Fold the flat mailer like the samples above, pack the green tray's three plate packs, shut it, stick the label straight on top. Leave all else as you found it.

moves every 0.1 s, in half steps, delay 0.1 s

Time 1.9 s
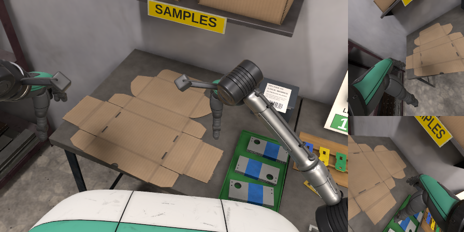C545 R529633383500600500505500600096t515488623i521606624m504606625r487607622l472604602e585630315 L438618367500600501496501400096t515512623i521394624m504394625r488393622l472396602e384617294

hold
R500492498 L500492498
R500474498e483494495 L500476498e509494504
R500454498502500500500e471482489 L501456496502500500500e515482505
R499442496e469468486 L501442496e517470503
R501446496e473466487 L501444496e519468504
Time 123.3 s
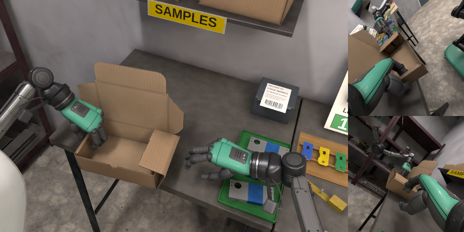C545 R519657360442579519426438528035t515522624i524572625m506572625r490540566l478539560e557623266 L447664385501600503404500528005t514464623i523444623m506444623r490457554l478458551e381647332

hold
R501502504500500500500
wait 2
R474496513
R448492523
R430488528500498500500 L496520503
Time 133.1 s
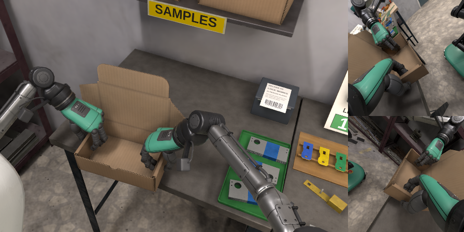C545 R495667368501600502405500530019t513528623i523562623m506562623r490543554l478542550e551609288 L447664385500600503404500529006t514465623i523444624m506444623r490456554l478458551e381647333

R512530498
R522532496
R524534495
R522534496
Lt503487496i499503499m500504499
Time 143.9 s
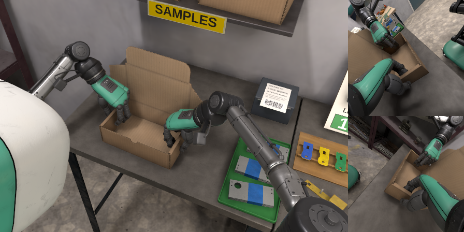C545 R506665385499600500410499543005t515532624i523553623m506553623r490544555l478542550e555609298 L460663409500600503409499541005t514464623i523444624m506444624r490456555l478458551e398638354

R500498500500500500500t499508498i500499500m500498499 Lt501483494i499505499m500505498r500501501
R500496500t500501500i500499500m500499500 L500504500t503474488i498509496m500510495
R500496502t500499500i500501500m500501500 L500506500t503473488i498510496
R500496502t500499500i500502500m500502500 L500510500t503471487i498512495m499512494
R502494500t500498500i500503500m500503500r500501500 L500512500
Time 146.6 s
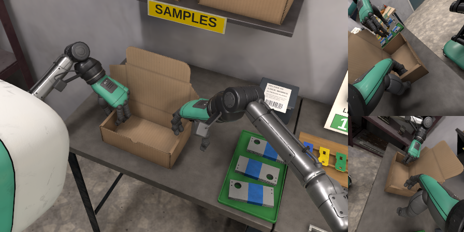C545 R516647376500600501429500570065t515506624i524586625m507586625r490540566l479539560e566599285 L460663409500600503409499541004t514463623i522444624m505444624r490456555l478458551e398637354

R556502472498540500500
R558502472500540500500
R556504472500540500500
R557506470500540500500
R555506470498540500500e512488447
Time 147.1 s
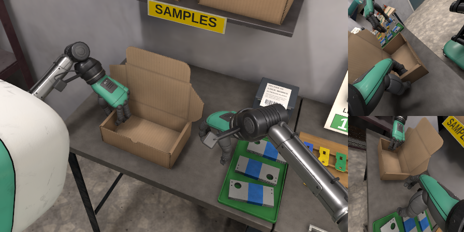C545 R529647369500600500454500589065t515506624i524586625m507586625r490540566l479539560e571597270 L460663409500600503409499541004t514463623i522444624m505444624r490456555l478458551e398637354

R555506470498540500500e510488449
R555506470500540500500e507490452
R555510468500540500500
R555508470500538500500
R555508468498538500500
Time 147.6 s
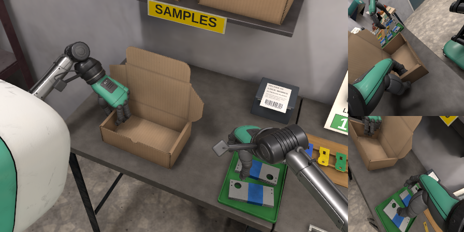C545 R544649360500600501492499600065t515506624i524586625m507586625r490540566l479539560e574595257 L460663409500600503409499541004t514463623i522444624m505444624r490456555l478458551e397638354

R555508470498540500500
R551508471500538500500 Lt501471486m500511495
R533506483500524500500
R513502493
hold
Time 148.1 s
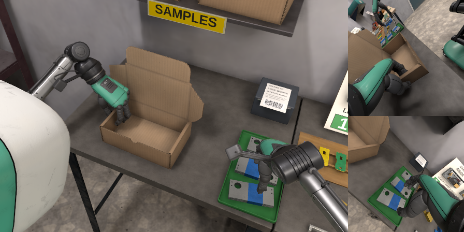C545 R555650354499600501519499598065t515506624i524586625m507586625r490540566l479539560e574595248 L460663409500600503409499541004t513463623i522444624m505444624r490456555l478458551e397638354

hold
R501500504
R498518502
R493552497
R491576496
R493574495
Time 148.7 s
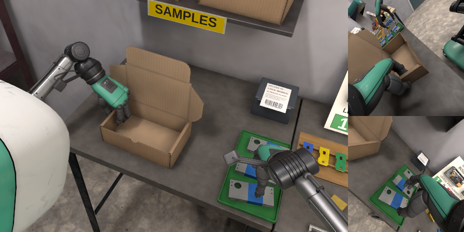C545 R554657353499600500519500598065t515506624i524586625m507586625r490540566l479539560e574595248 L460663409500600503409499541004t513463623i522444624m505444624r490456555l478458551e397638354

R498560498
R498548500
R500532502
R500514502
R500504502
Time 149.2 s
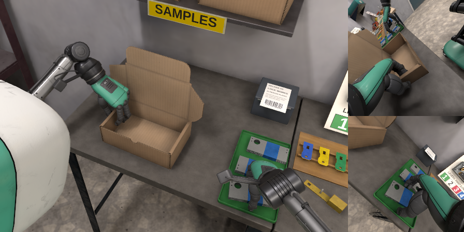C545 R554669352499600500519500598065t515506624i524586625m507586625r490540566l479539560e573599249 L460663409500600503409499541004t513463623i522444624m505444624r490456555l478458551e397638354

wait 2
R500502502t500507500i500494500m500494500
R500504502t500512500i500488500m500489500
Rt500513500i500488500m500488500
R500504502t501505500i499498500m500498499
Rt502515498i499495499m499495498r500500497l501500498
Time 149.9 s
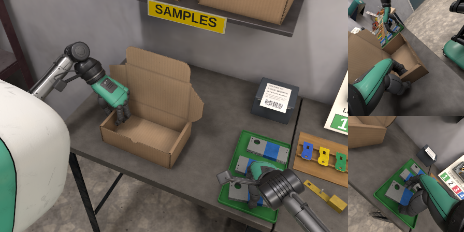C545 R554669353500600501519500598050t514514624i524579626m507580626r490540566l479539560e573599249 L460663409500600503409499541004t513463623i522444624m505444624r490456555l478458551e397638354

Rt503527494i499490498m499490496
Rt503528494i499487498m499488497r500500497l501500497
R500486502t503531492i499483497m500483496r500500497l501500497
R498458502i499482497
R484432513502502500500r500500497l500500498
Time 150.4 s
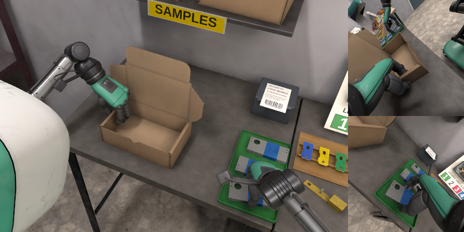C545 R553669352499600500519501598048t515517624i524579625m506579625r490540562l479539557e573599249 L460663409500600503409499541004t513463623i522444624m505444624r490456555l478458551e397638354

R460420526500506498500t502532492r500500497l500500498e503484526
R433424540500508500500e501486557
R415434552500510500500i498484497r500501497l500501498e498492580
R404446558500512500500e491500598
R402454559500512500500e483500606
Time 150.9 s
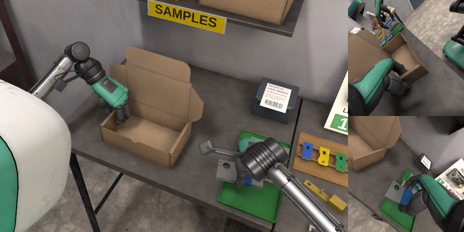C545 R542653359500600500524500597047t514516624i524578625m507578625r490540558l479539553e573597258 L460663409500600503409499541004t513463623i522444624m505444624r490456555l478458551e397638354

R406460560500512500500r499501499l500501499e475496607
R410472559500510500500e466498605
R412484561500508500500e459502600
R416492560500508500500t503532491r500502499l500501499e454504593
R418494559500508502500e446502588
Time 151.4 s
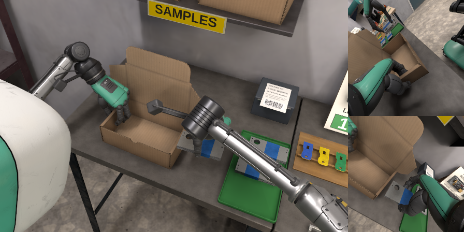C545 R519645373500600500534500594047t514516624i524578625m507578625r490541557l478541552e566597285 L460663409500600503409499541004t513463623i522444624m505444624r490456555l478458551e397638354

R418496559500506500500e441502583
R420494559500506500500e436500578
R420496559500506500500e433500573
R425502554502506500500e432502565
R434516548502504500500e437508552
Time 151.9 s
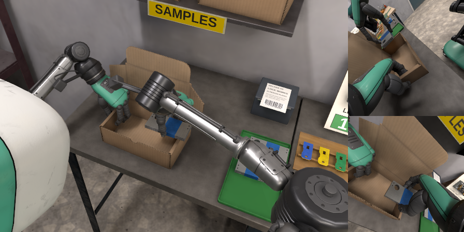C545 R498645388500600499539501592047t514516624i524578625m507579625r490543556l478542551e551598306 L460663409500600503409499541004t513463623i522444624m505444624r490456555l478458551e397638354

R454536534500504500500e453518532
R479558517e474524513
R497572505e492530500
R504576501e497532495
R502570500e495532497
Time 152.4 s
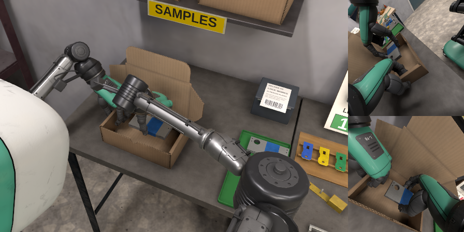C545 R488654395500600499542501591047t514516624i524578625m507579625r490543556l478542551e540602313 L460663409500600503409499541004t513463623i522444624m505444624r490456555l478458551e397638354

R500556500e497524496
R500534500e498516498
R500514502e500506498
hold
hold
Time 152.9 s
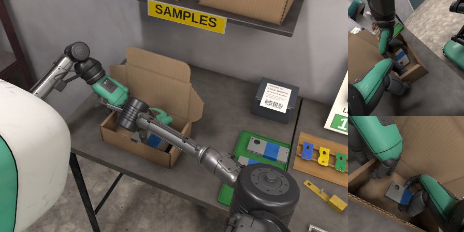C545 R488669395500600500542500591047t514516624i524578625m507579625r490543556l478542551e539608313 L460663409500600503409499541004t513463623i522444624m505444624r490456555l478458551e397638354

hold
R500498500t502517497i499492499m499492498
Rt501500500i500499500m500499500
R500496502t500499500i500501500m500501500
R500492502t500499500i500502500m500502500
Rt500499500i500502500m500502500
R502492500500500500500t500498500i500503500m500503500
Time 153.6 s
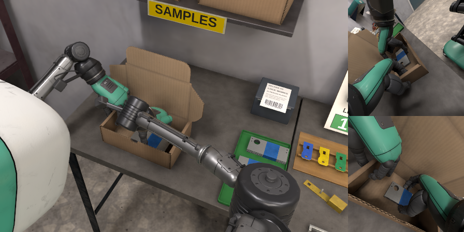C545 R488668395500600500542500591052t515513624i524580625m507580625r490543556l478542551e539608313 L460663409500600503409499541004t513463623i522444624m505444624r490456555l478458551e397638354

R502458502t500492500i500508500m500508500r500499504l501498502
R502416502i500506500m500506500l501498503e513460502
R505394497t500495500r500498507l501498506e516448501
R516398491500498500500r500500504l500500504e523452493
R543434471r500501503l500500503e545470470
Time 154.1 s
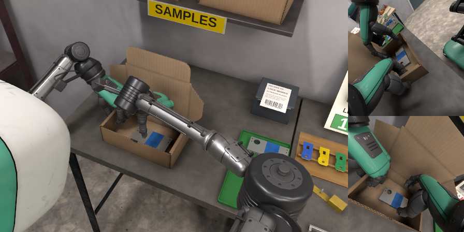C545 R489651394500600500542500591066t514506624i524587625m507587625r490541561l479539555e541601313 L460663409501600503409499541004t513463623i522444624m505444624r490456555l478458551e397638354

R572470453498498500500t501501500r500500502l500500502
R590496441498498500500
R594502438l500500502
R593502436r500499501e570496412
R592502439498498500500r500499501l501500501e563492408
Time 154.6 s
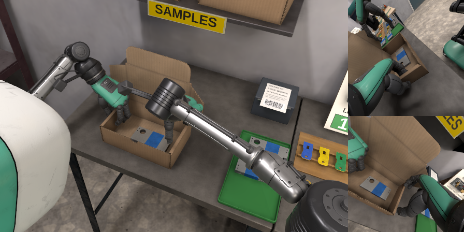C545 R506645383500600501540500592065t515507624i524587625m507587625r490541564l478539558e557598299 L460663409500600503409499541004t513463623i522444624m505444624r490456555l478458551e397638354

R595504444r500499501e554492405
R599506453500498498500r500500501e544494407
R604508471500498498500r500500501
R607512486498496500500
R612516500
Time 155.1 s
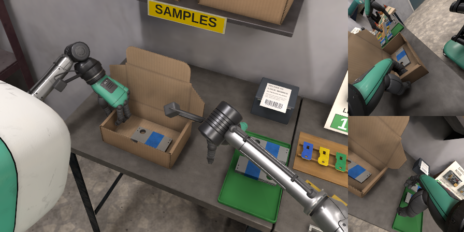C545 R533646369500600500538500592065t515507624i524587625m507587625r490540566l479539559e570596276 L460663409500600503409499541004t513463623i522444624m505444624r490456555l478458551e397638354

R611516506500498500500
R610516510500498500500 Lt500472487
R604516510500498500500e505496474
R569512506
R527504503
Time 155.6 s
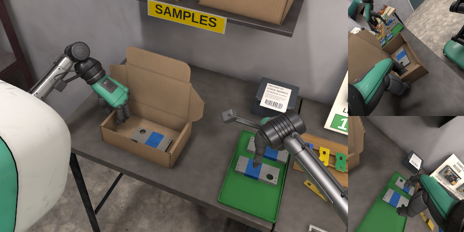C545 R560650370499600500536500593065t515507624i524587625m507587625r490540566l479539559e573597265 L460663409500600503409499541004t513463623i522444624m505444624r490456555l478458551e397638354

hold
R498500502500500498500
hold
R498520502
R498552502500502500500
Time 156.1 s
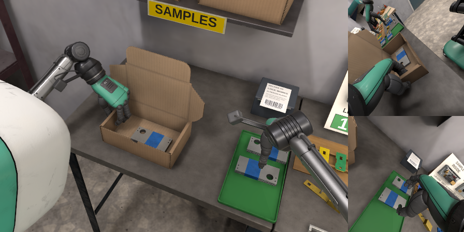C545 R561650370500600500536500593065t515507624i524587625m507587625r490540566l479539559e573596265 L460663409500600503409499541004t513463623i522444624m505444624r490456555l478458551e398638354

R500574500
R500574502
R500560502
R498548502
R500532502
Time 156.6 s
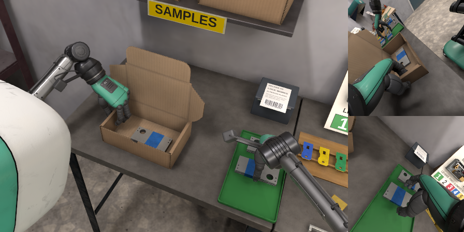C545 R561665370500600500537500593065t515507624i524587625m507587625r490540566l479539559e572601266 L460663409500600503409499541004t513463623i522444624m505444624r490456555l478458551e397638354

R500516502
hold
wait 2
R500502502t500505500i500494500m500494500
R500504502t500511500i500489500m500489500
Rt500512500i500488500m500488500
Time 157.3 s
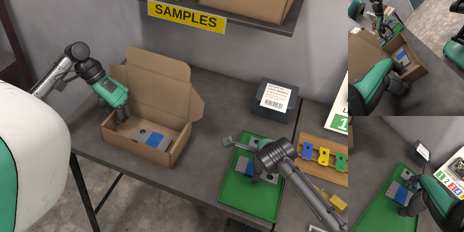C545 R561669370500600500537500593064t515508624i524586625m507586625r490540566l479539559e572603266 L460663409500600503409499541004t513463623i522444624m505444624r490456555l478458551e397638354

R500504502t500503500i500499500m500499500
Rt500511498i499495499m499495498r500500498l500500499
R500504500t501523495i499489498m499490496r500500497l500500497
Rt502529493i498485498m499486496
R500486500r500500497
